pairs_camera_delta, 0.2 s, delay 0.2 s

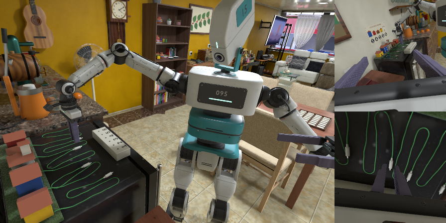R -444 132 893, -5 90 43, -73 -33 60, 21. L 363 103 545, -98 -9 20, 21 -26 94, 128. Base. Camera 590, 7 -90 -42

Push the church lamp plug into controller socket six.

R: position x=-2 y=+11 z=+6 rotation rx=+1.7 ry=+0.5 rz=-0.9 | L: position x=+0 y=+0 z=+0
